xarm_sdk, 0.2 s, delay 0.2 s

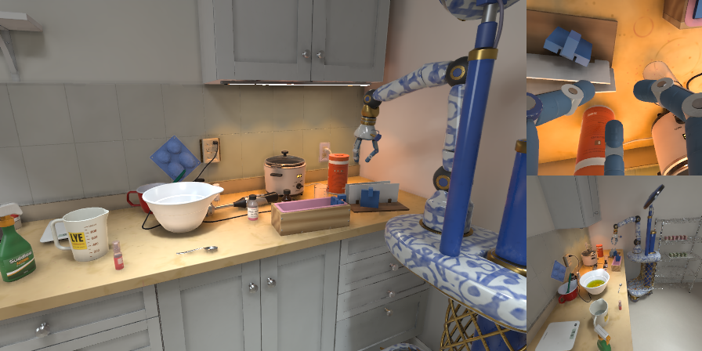R 421 72 248, 14 3 -99, 65 75 12, 39, tips 0 -28 146, 24 14 147, -24 14 146. Base. Camera -538 938 497, 89 -38 -25, -39 -92 -1
arm.set_servo_cartesian([421.1, 71.8, 247.6, 173.3, 4.9, 138.3])
arm.set_gripper_position(236)
arm.move_thumb(0.0, -27.8, 146.5)
arm.move_index(24.1, 13.8, 146.7)
arm.move_middle(-23.9, 13.7, 146.5)
base.move(0.0, 0.0, 0.0)

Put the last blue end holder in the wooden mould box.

arm.set_servo_cartesian([409.7, 42.2, 233.1, 176.9, 1.9, 121.5])
arm.set_gripper_position(237)
arm.move_index(24.2, 14.0, 146.7)
arm.move_middle(-24.0, 13.9, 146.4)
base.move(0.1, 0.0, 0.0)
